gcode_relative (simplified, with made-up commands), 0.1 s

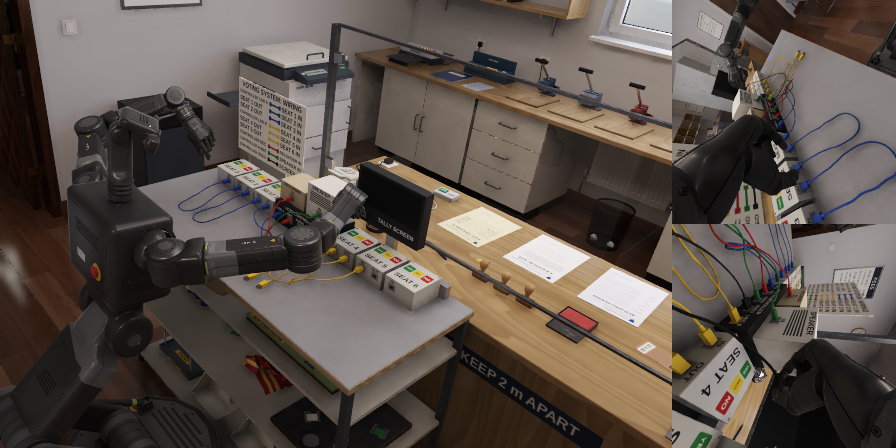R 714 -178 1033, 73 2 -69, -1 100 2, 7, tips 15 31 124, 15 61 125, 7 45 63, -10 43 56, -22 42 51. L 506 399 1074, 34 0 -94, 0 100 0, 20, tips 15 -22 125, 15 -71 126, 6 -43 74, -10 -40 66, -21 -39 59. Base. Camera -515 -1336 1941, 61 62 -49, 74 -67 9

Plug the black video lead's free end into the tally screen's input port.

T1 G91 G1 X3.7 Y-0.6 Z-0.5 A-0.3 B0.3 C-0.3 S0.0
T2 G91 G1 X0.0 Y0.0 Z0.0 A0.0 B0.0 C0.0 S20.4
